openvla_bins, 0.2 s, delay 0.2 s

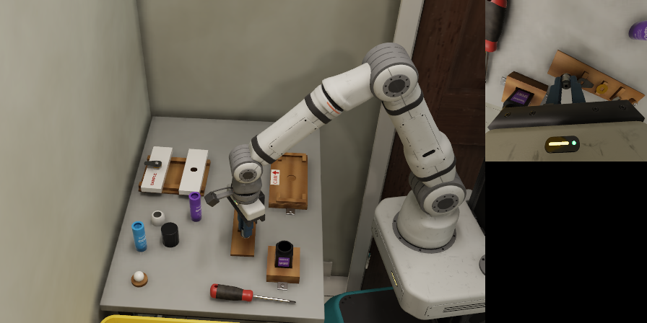R 7 168 1573, 0 73 68, -48 -60 64, 16. Camera 1262, 0 -73 -68

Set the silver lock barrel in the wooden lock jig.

145 105 148 127 140 140 1
